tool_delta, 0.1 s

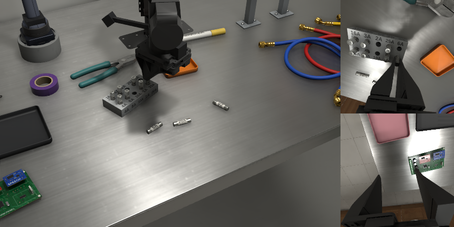R -390 491 435, -1 100 4, 84 -2 54, 75. L -45 563 769, -1 100 0, 61 0 79, 9. Camera 610, 1 66 75, 100 -1 0

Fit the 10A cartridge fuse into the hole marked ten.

R500500500 L499499481500500500496
